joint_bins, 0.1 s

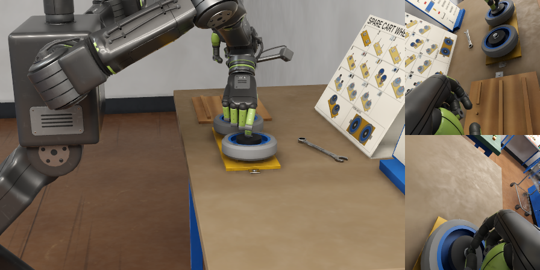R joints 118 1 -123 89 117 -99 172, 424 -64 50, 0 0 -100, -17 -99 0, 2, tips 17 34 106, 18 58 108, 6 45 63, -10 42 56, -22 42 51. L joints 129 80 -119 97 124 -72 -46, 425 370 119, -1 -1 -100, -50 86 0, 11, tips 17 -28 106, 17 -66 108, 6 -44 74, -9 -40 66, -21 -39 59. Torso joints 331. Base. Camera 206 -1454 508, 8 95 -31, 100 -9 -2

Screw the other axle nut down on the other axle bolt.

130 129 129 135 119 131 119 15 128 126 128 128 130 128 128 128 128 128 128 128 128 128 128 128 128 128 128 128 128 128 31 128 128 128 128 128 128 128 128 128 128 128 128 128 128 128 128 128 128 128
